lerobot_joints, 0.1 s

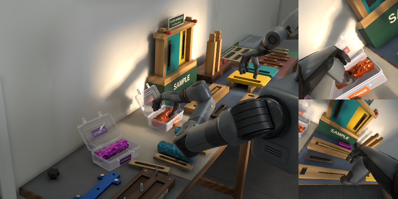R joints 50 119 -57 108 -78 44 -162, 506 -420 194, 0 0 -100, 99 -14 0, 55, tips 17 11 124, 27 82 125, 6 83 125, -16 83 121. L joints 52 7 -58 72 -11 -82 83, 680 -56 55, 36 10 -93, -89 -25 -37, 48, tips 17 -14 124, 26 -78 125, 6 -79 124, -15 -79 121. Torso joints 579. Base. Camera -440 1113 826, 66 -63 -41, -69 -73 2
{"right_j1.pos": 49.9, "right_j2.pos": 119.2, "right_j3.pos": -56.6, "right_j4.pos": 107.9, "right_j5.pos": -78.1, "right_j6.pos": 44.0, "right_j7.pos": -161.7, "right_grip.pos": 57, "right_thumb_x.pos": 16.8, "right_thumb_y.pos": 10.8, "right_thumb_z.pos": 123.7, "right_index_x.pos": 26.8, "right_index_y.pos": 82.1, "right_index_z.pos": 124.8, "right_middle_x.pos": 5.6, "right_middle_y.pos": 82.8, "right_middle_z.pos": 124.7, "right_ring_x.pos": -15.8, "right_ring_y.pos": 82.7, "right_ring_z.pos": 121.2, "left_j1.pos": 51.6, "left_j2.pos": 7.1, "left_j3.pos": -57.9, "left_j4.pos": 72.2, "left_j5.pos": -10.9, "left_j6.pos": -82.2, "left_j7.pos": 83.0, "left_grip.pos": 50, "left_thumb_x.pos": 16.7, "left_thumb_y.pos": -14.4, "left_thumb_z.pos": 123.8, "left_index_x.pos": 26.4, "left_index_y.pos": -78.5, "left_index_z.pos": 124.8, "left_middle_x.pos": 5.6, "left_middle_y.pos": -78.7, "left_middle_z.pos": 124.5, "left_ring_x.pos": -15.5, "left_ring_y.pos": -79.1, "left_ring_z.pos": 120.8, "t1.pos": 579.1, "forward.pos": 0.0, "left.pos": 0.0, "turn_left.pos": 0.0}

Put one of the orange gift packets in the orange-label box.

{"right_j1.pos": 49.9, "right_j2.pos": 119.2, "right_j3.pos": -56.7, "right_j4.pos": 107.9, "right_j5.pos": -78.1, "right_j6.pos": 44.0, "right_j7.pos": -161.7, "right_grip.pos": 58, "right_thumb_x.pos": 16.9, "right_thumb_y.pos": 10.9, "right_thumb_z.pos": 123.8, "right_index_x.pos": 26.7, "right_index_y.pos": 82.0, "right_index_z.pos": 124.8, "right_middle_x.pos": 5.6, "right_middle_y.pos": 83.0, "right_middle_z.pos": 124.7, "right_ring_x.pos": -16.1, "right_ring_y.pos": 82.5, "right_ring_z.pos": 121.1, "left_j1.pos": 52.0, "left_j2.pos": 7.4, "left_j3.pos": -59.7, "left_j4.pos": 70.1, "left_j5.pos": -14.2, "left_j6.pos": -80.1, "left_j7.pos": 85.6, "left_grip.pos": 50, "left_thumb_x.pos": 16.8, "left_thumb_y.pos": -14.4, "left_thumb_z.pos": 123.9, "left_index_x.pos": 26.0, "left_index_y.pos": -78.6, "left_index_z.pos": 124.8, "left_middle_x.pos": 5.6, "left_middle_y.pos": -78.8, "left_middle_z.pos": 124.5, "left_ring_x.pos": -15.0, "left_ring_y.pos": -78.7, "left_ring_z.pos": 120.9, "t1.pos": 579.2, "forward.pos": 0.0, "left.pos": 0.0, "turn_left.pos": 0.0}
